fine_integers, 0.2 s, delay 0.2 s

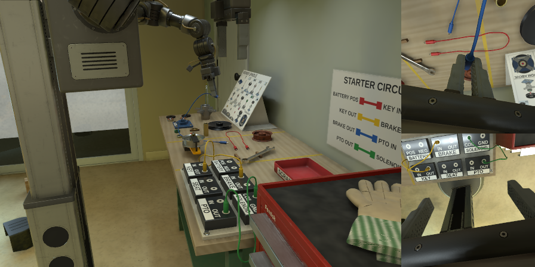R 343 -177 421, 0 0 -100, 0 -100 0, 110. L 510 432 218, 17 -11 -98, 55 83 0, 11. Base. Camera 54 -879 454, 27 92 -29, 96 -29 -3
34341,-17685,42070,-31399,7,-18,11000,51030,43191,21825,8479,28225,-859,1098,0,0,0

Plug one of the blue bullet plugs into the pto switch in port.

34359,-17725,42040,-31396,5,-18,11000,50699,40456,30426,5303,31014,-10,0,-3,0,4
